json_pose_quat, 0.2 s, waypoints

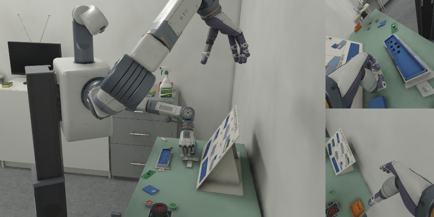R 369 -422 587, 0 0 -100, 100 0 0, 96, tips 15 -12 123, 21 106 124, 4 106 125, -13 107 122, -28 104 102. L 523 67 8, -2 -3 -100, 50 86 -4, 11, tips 18 -28 106, 18 -64 108, 6 -43 68, -10 -41 61, -22 -41 55. Base. Camera -166 -1198 733, 39 87 -31, 91 -40 3
{"right": {"position": [0.369, -0.422, 0.587], "rotation": [0.000, -0.707, -0.707, 0.000], "gripper": 0.096, "thumb": [0.015, -0.012, 0.123], "index": [0.021, 0.106, 0.124], "middle": [0.004, 0.106, 0.125], "ring": [-0.013, 0.107, 0.122], "little": [-0.028, 0.104, 0.102]}, "left": {"position": [0.523, 0.067, 0.008], "rotation": [0.005, -0.261, -0.965, 0.018], "gripper": 0.011, "thumb": [0.018, -0.028, 0.106], "index": [0.018, -0.064, 0.108], "middle": [0.006, -0.043, 0.068], "ring": [-0.010, -0.041, 0.061], "little": [-0.022, -0.041, 0.055]}, "base": [0.000, 0.000, 0.000]}

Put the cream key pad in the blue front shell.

{"left": {"position": [0.523, 0.068, 0.024], "rotation": [0.004, -0.185, -0.983, 0.018], "gripper": 0.007, "thumb": [0.018, -0.031, 0.106], "index": [0.018, -0.062, 0.107], "middle": [0.006, -0.043, 0.074], "ring": [-0.010, -0.040, 0.066], "little": [-0.021, -0.039, 0.059]}}
